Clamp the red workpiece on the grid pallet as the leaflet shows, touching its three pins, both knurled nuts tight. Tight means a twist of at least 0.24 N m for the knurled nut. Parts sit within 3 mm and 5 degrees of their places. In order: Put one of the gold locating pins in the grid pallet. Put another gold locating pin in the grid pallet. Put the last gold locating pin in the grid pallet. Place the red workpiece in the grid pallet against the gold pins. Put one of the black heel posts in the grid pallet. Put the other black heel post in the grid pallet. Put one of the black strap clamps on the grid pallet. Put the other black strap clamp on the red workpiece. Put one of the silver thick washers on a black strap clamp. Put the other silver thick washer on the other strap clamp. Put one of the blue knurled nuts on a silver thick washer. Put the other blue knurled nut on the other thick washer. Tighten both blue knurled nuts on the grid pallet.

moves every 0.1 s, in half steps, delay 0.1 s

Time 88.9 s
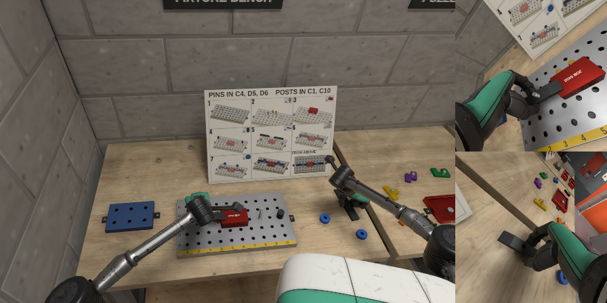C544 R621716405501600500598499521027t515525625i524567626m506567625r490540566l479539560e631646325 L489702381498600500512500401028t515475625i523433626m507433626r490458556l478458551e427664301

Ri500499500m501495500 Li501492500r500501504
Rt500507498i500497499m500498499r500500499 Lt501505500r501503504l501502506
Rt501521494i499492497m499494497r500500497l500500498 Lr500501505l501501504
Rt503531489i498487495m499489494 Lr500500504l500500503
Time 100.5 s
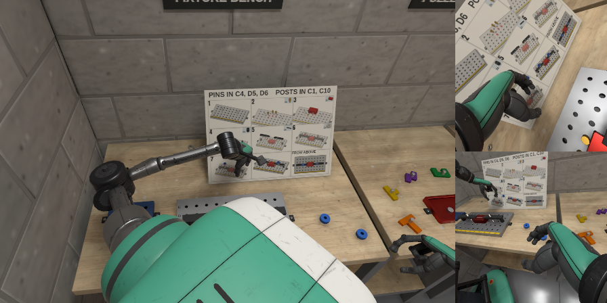C544 R623681337430572498498500600042t515518624i524575626m506575625r490540566l479539560e625645237 L521688421498600501453500412048t515489626i522415627m505438617r490460566l479461559e429653374

Li494484497m501513468
Lm501502483
Lt500503499m500500492
hold
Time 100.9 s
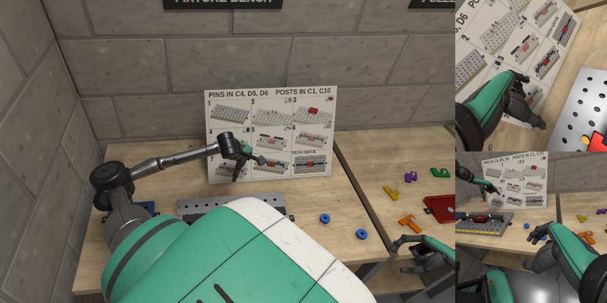C544 R623681337430572498498500600042t515518624i524575626m506575625r490540566l479539560e625645237 L521688421498600501453500412071t515511623i515395624m506456578r490460566l479461559e429653374

hold
hold
hold
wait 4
L477504497t500494502i500506502
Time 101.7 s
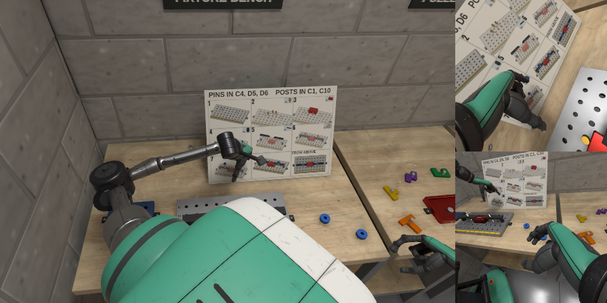C544 R623681337430572498498500600042t515518624i524575626m506575625r490540566l479539560e625645237 L521688421499600501453500412072t515512623i515395624m506456574r490460566l479461559e429653374

L452510493t500488502i500512502
L422516491500502500500t500485501i500515500
L401520487t500489499i500512497
L386522485499502499500t500492495i500509491
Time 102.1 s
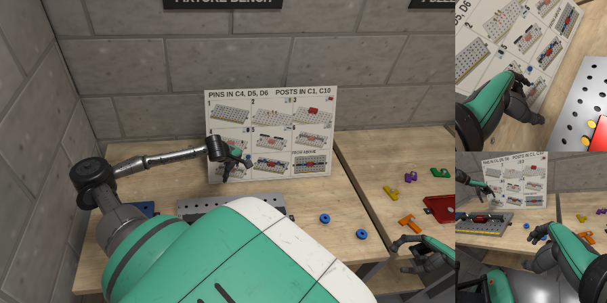C544 R623681337430572498498500600042t515518624i524575626m506575625r490540566l479539560e625645237 L507692420498600501452500412049t515497625i515411624m506456574r490460566l479461559e415638366

L379524483499504499500t500492489i501511483
L376524483t501489483i501511485e466372419
L377524487499502499500t501491486i501510491e482402426
L383526499499502499500t501490492i500503498
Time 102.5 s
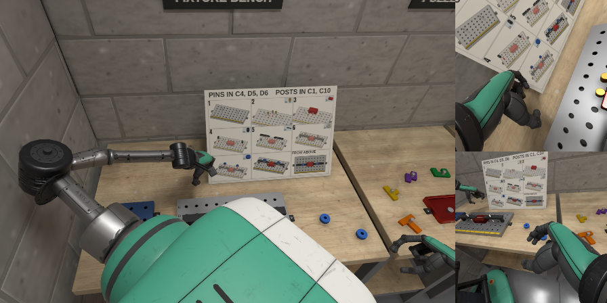C544 R623681336430572498498500600042t515518624i524575626m506575625r490540566l479539560e625644237 L482697416499600501450500413030t516485609i516424608m506456574r490460566l479461559e408611350

L388528510499502499500t500496497i501503500
L398530526499504499500t500496499
L407530545t500499499i501503499e508492506
L417530563t500495499i501507498m500500498r500500498l500500498e486542511
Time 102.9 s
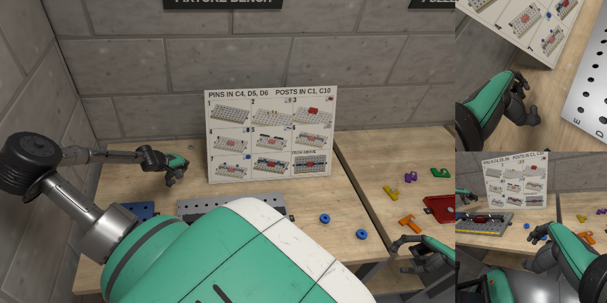C544 R623681336430572498498500600042t515518624i524575626m506575625r490540566l479539560e625645237 L460704421500600500448500414023t516480606i517427608m506456574r490460566l479461559e409603347

L428532575500502500500t500501500i500501500m501500500r500501500l500500501
L434534588500504500500t500496499i500504499m500500499r500500499l500500499
L440536596500504500500t500501501i499496501m500500501r500500501l500500501
L448534596500504500500m500500501
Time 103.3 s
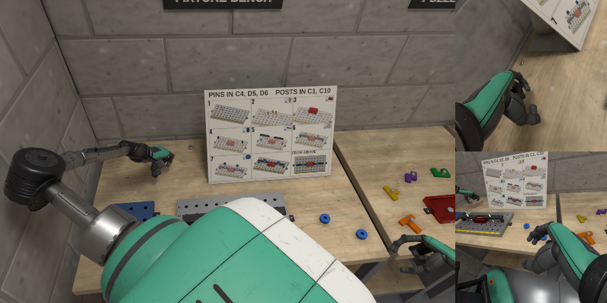C544 R623681336430572498498500600042t515518624i524575626m506575625r490540566l479539560e625645237 L446711439502600499447500415018t516477606i517431607m506456573r490460565l479461559e405621352

L456530590
L465522570501502501500t500501500
L475516549
L487508524
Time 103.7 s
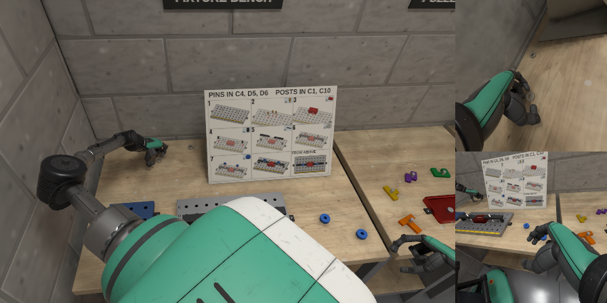C544 R623681337430572498498500600042t515518624i524575626m506575625r490540566l479539560e625645237 L438716455502600499445500416022t516479606i517427607m506456574r490460566l479461559e410633361

L496502507
L500498500500500500500
hold
hold
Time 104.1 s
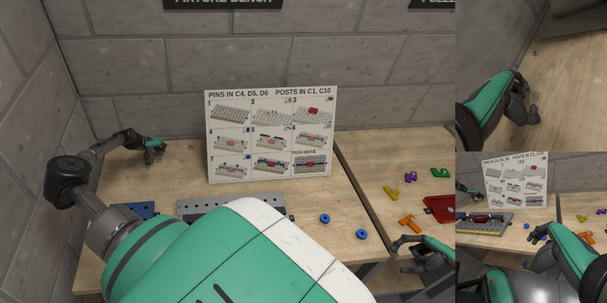C544 R623681336430572498498500600042t515518624i524575626m506575625r490540566l479539560e625645237 L438716456502600499445500416022t516479606i517427607m506456574r490460566l479461559e411634361

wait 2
L499500501
hold
L499498501
hold
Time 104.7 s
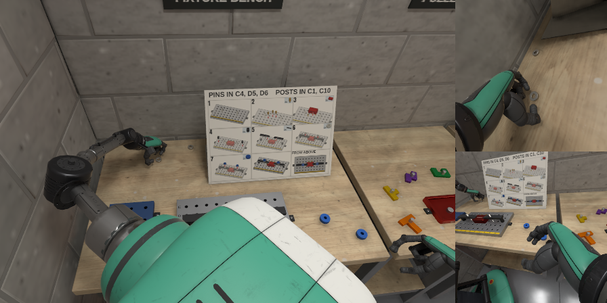C544 R623681337430572498498500600042t515518624i524575626m506575625r490540566l479539560e625645237 L437716456502600499445500416022t516479606i517427607m506456574r490460566l479461559e411634361

hold
hold
L503512506
L507524510
L505530509
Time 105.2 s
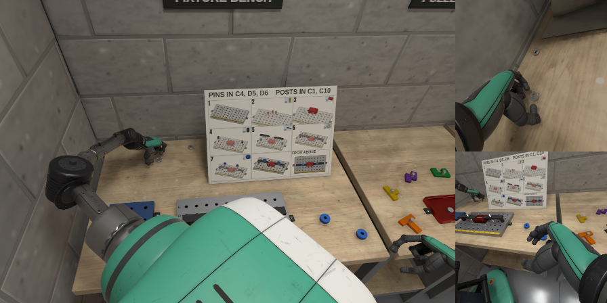C544 R623681336430572498498500600042t515518624i524575626m506575625r490540566l479539560e625645237 L438719457502600499445500416022t516479606i517427607m506456574r490460566l479461559e412636363

L501524504
L500514500
hold
hold
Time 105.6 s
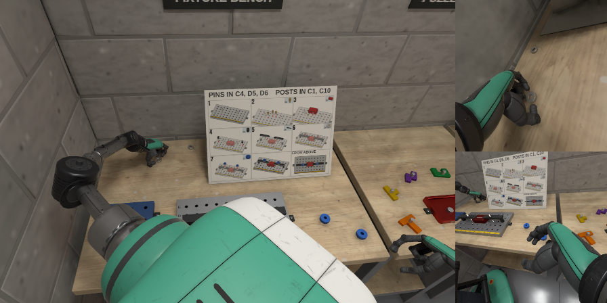C544 R623681336430572498498500600042t515518624i524575626m506575625r490540566l479539560e625645237 L438721458502600500445501416022t516479606i517427607m506456574r490460566l479461560e413637364

Li500500501
Lt501497500i500502501
Lt501495500i501504501
hold
Li500505500
Li500504500
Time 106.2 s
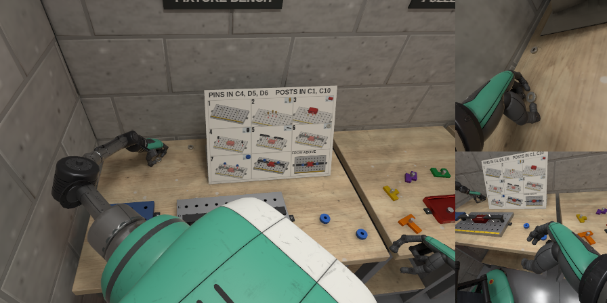C544 R623681336430572498498500600042t515518624i524575626m506575625r490540566l479539560e625645237 L438721458502600500445501416016t517475606i517431607m506456574r490460566l479461560e413637364

Lt500499500i500504500
Lt500498501i500504501
Lt500497501i500504501
Lt500496501i500504501
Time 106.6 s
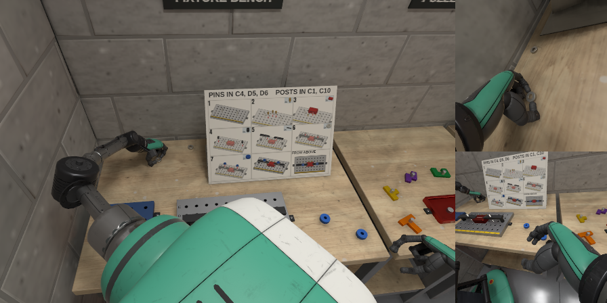C544 R623681336430572498498500600042t515518624i524575626m506575625r490540566l479539560e625645237 L438721458502600500445501416012t517473607i518436608m506456574r490460566l479461560e413637364

Lt500500499i500501500
Lt500498498i500502498m500500498r500500498l500500499
Lt501497498i501503498m500500497r500500497l501500497
Lt501496499m500500497
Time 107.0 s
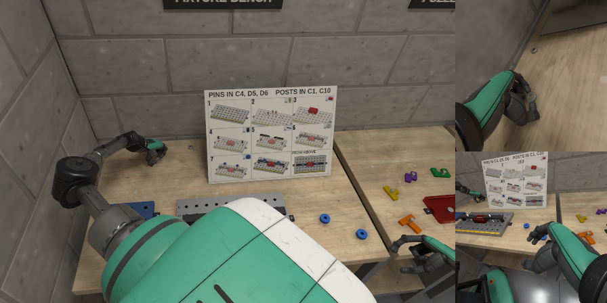C544 R623681337430572498498500600042t515518624i524575626m506575625r490540566l479539560e625645237 L438721458502600500445501416010t517472606i518436607m506456573r490460565l479461558e413637364

Lm500500497r500500497
L501498499m500500497r500500497l500500498
L501492499m500500497l500500498
L500486500t500498499i500504499m500500497r500500497l500500498
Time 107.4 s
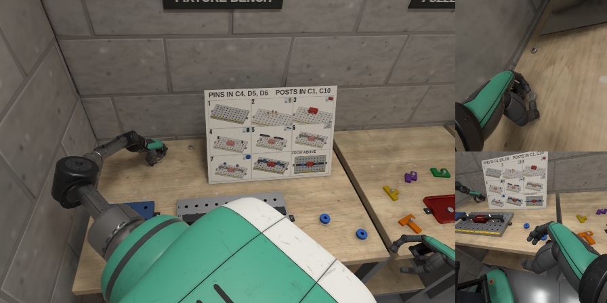C544 R623681337430572498498500600042t515518624i524575626m506575625r490540566l479539560e625645237 L438721458502600499445500416010t518471606i518436607m506456569r490460561l479461555e413637364

L500476500m500500497l501499498
L506468492500504500500
L529468467500518500500m500499498r500499498l500499498
L552474439500532500500
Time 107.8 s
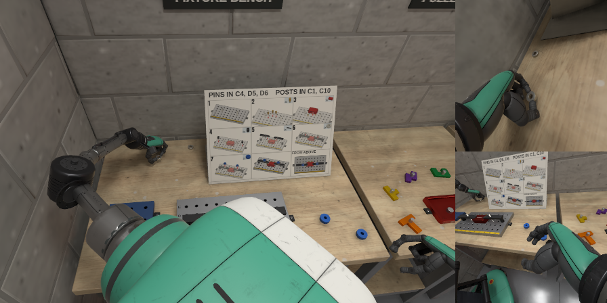C544 R623681337430572498498500600042t515518624i524575626m506575625r490540566l479539560e625645237 L441715455502600499441501419010t518471606i518436607m506456566r490460559l479460553e411634361

L574478415500546500500
L586478401500552500500m500500499r500498499l500499499
L593478397499556499500
L593478397499556499500
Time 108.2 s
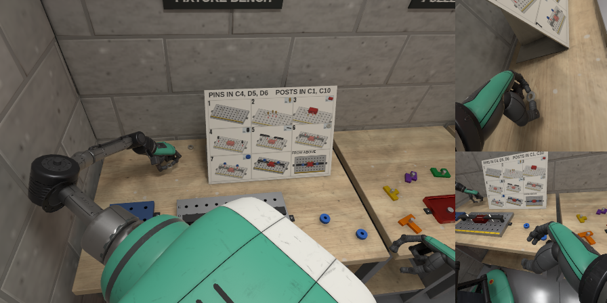C544 R623681336430572498498500600042t515518624i524575626m506575625r490540566l479539560e625645237 L457711436501600500417501445010t518471606i518436607m506455565r490458557l478459552e406627355

L597480402499556499500
L600478407499556499500
L607478415499556499500
L611478419499556499500
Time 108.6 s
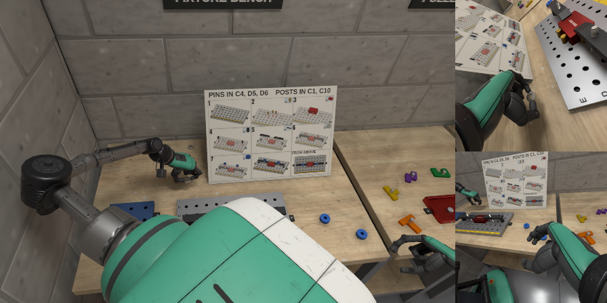C544 R623681336430572498498500600042t515518624i524575626m506575625r490540566l479539560e625645237 L478706416501600500402501482010t518471606i518436607m506456564r490458557l478459552e406626354

L615478426499556499500
L618478432499556499500
L622478439499554499500
L626478443499554499500
